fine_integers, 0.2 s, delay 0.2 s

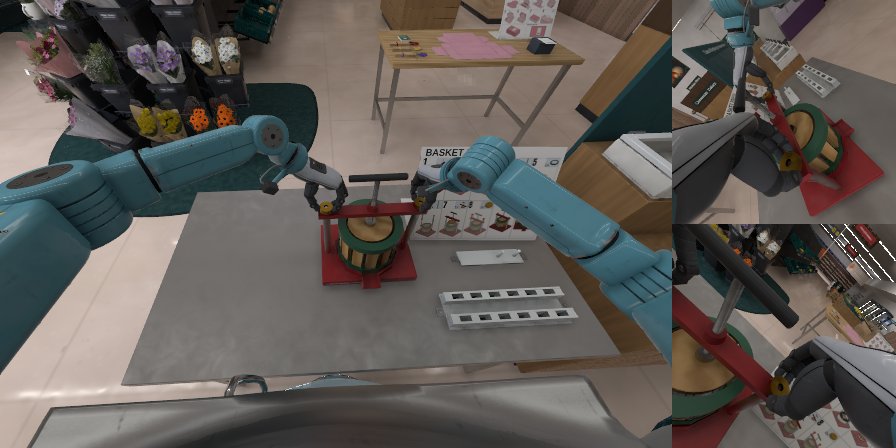R 512 -235 243, -2 0 -100, 100 4 -2, 26, tips 16 27 124, 24 67 125, 6 68 125. L 511 1 243, 1 1 -100, -10 100 1, 25, tips 16 -27 124, 24 -68 125, 6 -68 125. Base. Head -3 53. Camera 112 -4 696, 60 -3 -80, -5 -100 0
51224,-23515,24259,-21725,-22521,190,2577,1559,2676,12413,2393,6715,12523,580,6791,12485,51124,70,24315,-1553,31290,146,2527,1639,-2736,12376,2443,-6759,12497,629,-6766,12454,0,0,0,-514,9230

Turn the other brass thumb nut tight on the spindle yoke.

51278,-23388,24239,-26785,-16238,9,2890,1492,2526,12408,2406,6894,12504,584,6975,12490,51108,54,24225,6519,30678,75,2766,1631,-2535,12380,2431,-6937,12501,616,-6943,12465,1,-21,-2,-510,9230
